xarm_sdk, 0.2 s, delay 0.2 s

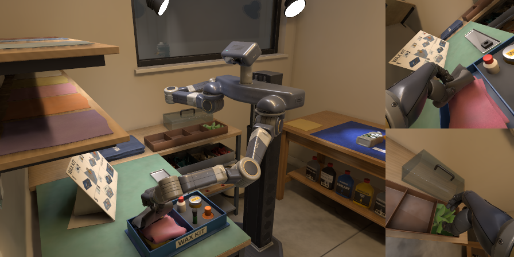R -121 -570 1005, 0 0 -100, -28 -96 0, 36, tips 15 21 124, 24 72 125, 6 72 125, -10 40 66, -21 39 59. L 625 166 915, 1 -20 -98, -5 98 -20, 2, tips 16 -38 123, 24 -55 125, 5 -55 125, -11 -43 56, -22 -42 51. Base. Camera 955 988 1576, -49 -80 -35, -85 53 -3
right.set_servo_cartesian([-121.4, -570.4, 1004.7, -180.0, 0.2, -16.2])
right.set_gripper_position(320)
right.move_thumb(15.0, 21.1, 124.3)
right.move_index(23.6, 72.3, 125.1)
right.move_middle(6.3, 72.2, 125.2)
right.move_ring(-9.9, 40.0, 66.1)
right.move_little(-21.3, 39.4, 59.4)
left.set_servo_cartesian([625.3, 165.9, 915.2, -168.7, 0.1, -177.3])
left.set_gripper_position(17)
left.move_thumb(15.8, -38.0, 123.1)
left.move_index(24.1, -55.0, 125.2)
left.move_middle(5.3, -54.9, 124.7)
left.move_ring(-10.5, -42.6, 55.9)
left.move_little(-22.2, -41.7, 51.3)
base.move(0.0, 0.0, 0.0)

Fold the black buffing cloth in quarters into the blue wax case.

right.set_servo_cartesian([-121.4, -570.5, 1004.7, -179.9, 0.2, -16.2])
right.set_gripper_position(316)
right.move_thumb(15.2, 21.0, 124.3)
right.move_index(23.6, 72.4, 125.1)
right.move_middle(6.3, 72.3, 125.2)
right.move_ring(-9.9, 40.0, 66.2)
right.move_little(-21.0, 39.4, 59.4)
left.set_servo_cartesian([624.0, 202.9, 901.6, -168.8, 0.0, -177.3])
left.set_gripper_position(0)
left.move_thumb(18.0, -59.3, 113.9)
left.move_index(21.0, -42.9, 120.0)
left.move_middle(5.4, -43.6, 119.0)
left.move_ring(-10.7, -42.9, 55.6)
left.move_little(-21.9, -41.6, 51.2)
base.move(0.0, 0.1, 0.0)
